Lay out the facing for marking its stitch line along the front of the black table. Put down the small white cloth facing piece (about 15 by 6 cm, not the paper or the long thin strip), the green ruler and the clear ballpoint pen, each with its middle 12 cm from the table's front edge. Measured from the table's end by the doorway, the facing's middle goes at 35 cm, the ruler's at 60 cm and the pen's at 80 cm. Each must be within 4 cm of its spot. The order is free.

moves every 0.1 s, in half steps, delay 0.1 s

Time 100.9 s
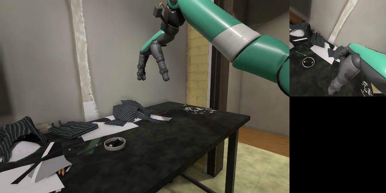C511 R508506394500600500436500577119t521486652i530630654m506630655

hold
Ri499500500m500498500
Ri497500500m500476498
Ri494500500m501446482
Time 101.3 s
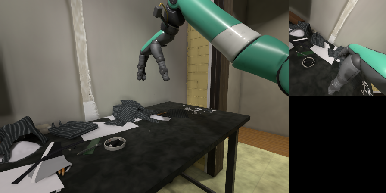C511 R508506394500600500436500577119t521486652i530630654m506630654

Ri493500499m502434454
Rm502453449
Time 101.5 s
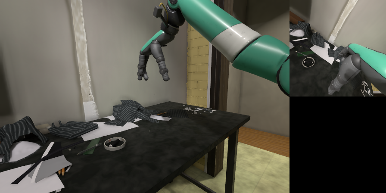C511 R508506394500600500436500577108t521486652i527630653m506601650

Rm502481464
Rm501495486
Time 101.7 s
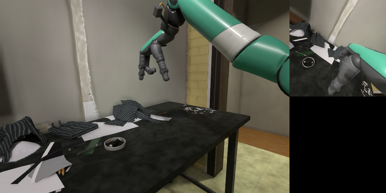C511 R508506394500600500436500577086t521486652i522626654m507559612

Rm500498492
Ri499499500m500500494
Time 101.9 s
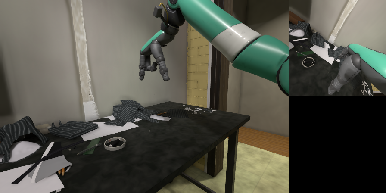C511 R508506394500600500436500577083t521486652i522626654m508555599

R496504498t500506501i499494500
R490510494498500501500t500511501i500489500
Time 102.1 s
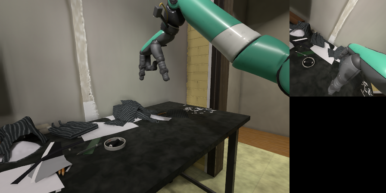C511 R508506394500600500436500577082t521486652i522624654m508554594

R478524490496498505500t500513501i500492499
R463540485493496509500t500513500
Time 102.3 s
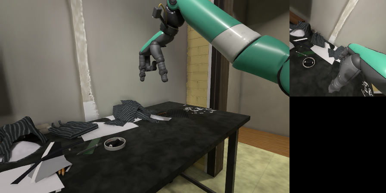C511 R507507393500600500436500577073t522493653i521617656m508555593

R451552480492496510500t500512500i500494499
R442562476490496511500t500511499i500489495
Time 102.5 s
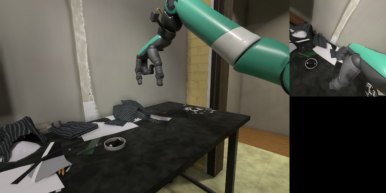C511 R503512392497600497435500576062t522501653i521612655m508555593

R435568473489496513500t501511495i501488491
R433570472489496513500t502512486i503488483
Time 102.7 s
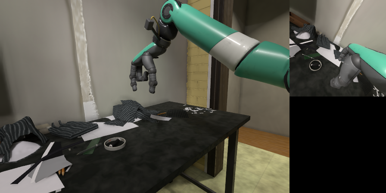C511 R497518389494600493434501575051t522508653i521606653m508555593

R434570474489496513500t502511482i503489485
R434570474489496513500t501507486i502490491
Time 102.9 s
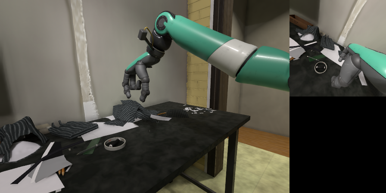C511 R489526386489599489433501574038t523517647i523596644m508555593

R434570471490496515500t500509493i501490498
R434570471490496515500t500511498i501495500
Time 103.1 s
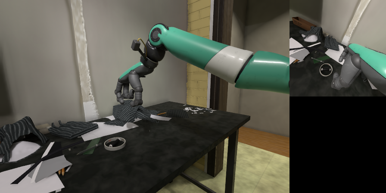C511 R482534383486598484431502573029t524523636i525589635m508555593

R435570473489496513500i501495500
R434568474488494514500i500496500
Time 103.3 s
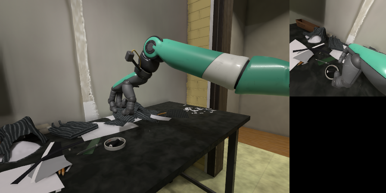C511 R474542379481596480430501572020t524529634i525584636m508555593

R439564476489496513500t500500499
R447556480493498511500t500500499i500498500
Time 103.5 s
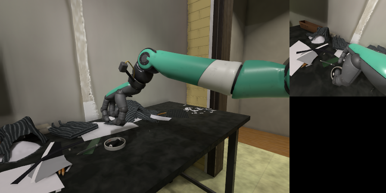C511 R467549376478594475428502570014t524534634i526582636m508555593

R460540484494498510500t500502500
R475526489495498508500t500499500i500499499
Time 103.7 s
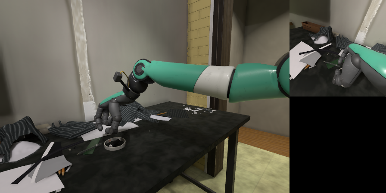C511 R460555373474592471428501569014t524533633i526580636m508555593

R486512496t500501500i500497499m500500499
R495504499t500502500i500501500m500499500
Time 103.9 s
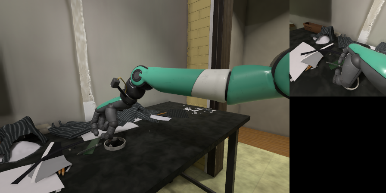C511 R458559372472591469427501568013t524534633i526580635m508555593

Rt500501500i500499500
Rt500501500i500501500m500500501
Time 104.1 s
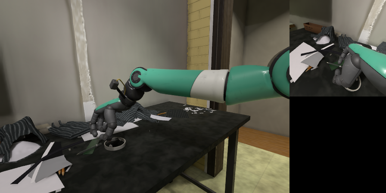C511 R457559372472591469427501568011t524535633i526579635m508554592

Rt500501500
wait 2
R491506501
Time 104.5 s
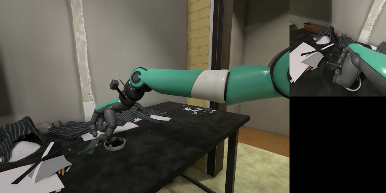C511 R457559372472591469427500568011t524536633i526580635m508554593

R480514502
R463524503
